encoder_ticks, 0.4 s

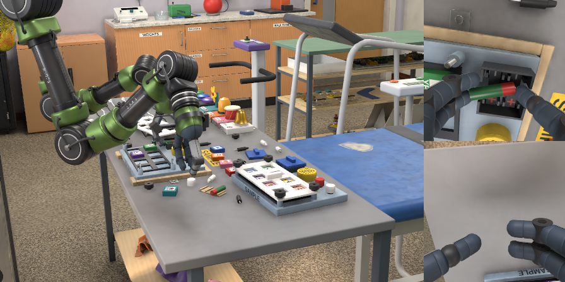R joints 41 11 121 -28 -100 -146, 378 -546 931, 0 1 -100, -4 100 1, 24, tips 0 -21 129, 12 20 131, -12 20 131. L joints -39 5 112 -25 -88 -143, 452 -21 848, -4 0 -100, 100 7 -4, 41, tips 0 30 146, 12 -24 147, -12 -31 148. Torso joints 577. Base. Camera 69 -1721 1387, 28 91 -30, 95 -30 -3
2514,2168,3424,1728,906,384,24,0,-21,129,12,20,131,-12,20,131,1608,2110,3326,1767,1046,418,41,0,30,146,12,-24,147,-12,-31,148,577,0,0,2048

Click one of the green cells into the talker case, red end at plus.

2515,2168,3424,1728,906,384,25,0,-21,130,12,20,131,-12,20,131,1609,2111,3327,1767,1043,417,30,0,24,149,12,-37,147,-12,-24,149,577,0,0,2048
